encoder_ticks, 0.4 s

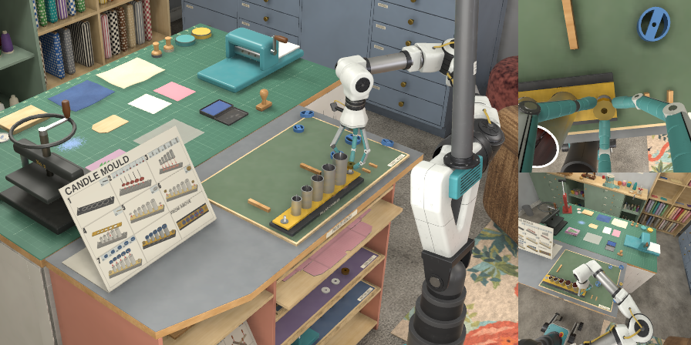R joints 116 53 -100 115 -78 90 7, 445 -164 929, 0 0 -100, -58 -81 0, 23, tips 0 -18 199, 15 9 199, -16 10 199. Torso joints 255. Base. Camera -684 1620 2275, 54 -64 -55, -76 -65 1
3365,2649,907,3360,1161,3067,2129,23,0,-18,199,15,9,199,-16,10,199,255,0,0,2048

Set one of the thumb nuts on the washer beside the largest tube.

3353,2649,902,3364,1147,3057,2131,9,0,-8,196,1,2,194,-2,1,194,255,0,0,2048
